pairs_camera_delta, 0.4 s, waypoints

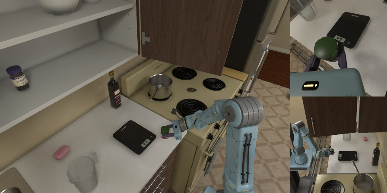R 102 175 995, -92 28 26, 2 -64 77, 42. Camera 1809, -1 -77 -64

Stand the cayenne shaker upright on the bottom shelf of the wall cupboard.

position x=-1 y=-30 z=-25 rotation rx=+0.3 ry=+0.3 rz=-0.4 grip=-14
